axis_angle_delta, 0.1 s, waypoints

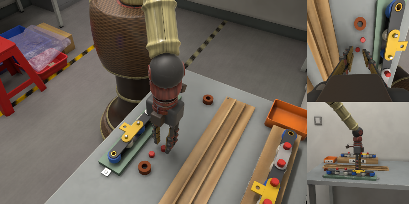R 376 -581 825, -1 0 -100, -98 19 1, 33. Base. Camera 531 -1027 1481, -27 64 -72, 93 37 -1

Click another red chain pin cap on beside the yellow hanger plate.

position: 0.0 -0.1 -0.3; rotation: -0.64 -0.74 -0.21 0.4
base: 0.0 0.0 0.0
